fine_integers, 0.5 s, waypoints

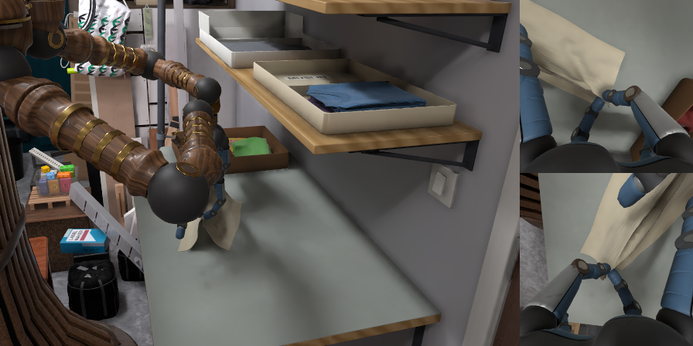R 493 -92 899, 0 0 -100, 89 -45 0, 0, tips 0 -2 173, 146 0 157, 0 17 176, -146 0 157. L 546 153 897, 0 0 -100, -89 45 0, 0, tips 0 3 173, 146 0 158, 0 -17 175, -145 0 159. Camera 379 -1275 1552, 21 89 -41, 98 -22 3
49289,-9176,89856,-26742,-16478,-60,2,0,-219,17321,14604,-9,15739,-13,1743,17582,-14616,2,15727,54590,15267,89745,16509,-26709,50,0,0,256,17338,14589,6,15768,6,-1689,17515,-14464,-10,15887

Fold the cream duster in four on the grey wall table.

45790,-8523,93471,-27146,-15797,64,0,0,1046,16387,14655,-9,15735,-21,436,16875,-14628,2,15715,52206,15669,93495,15860,-27157,-21,0,0,-1001,16413,14673,6,15738,11,-464,16894,-14683,-10,15736
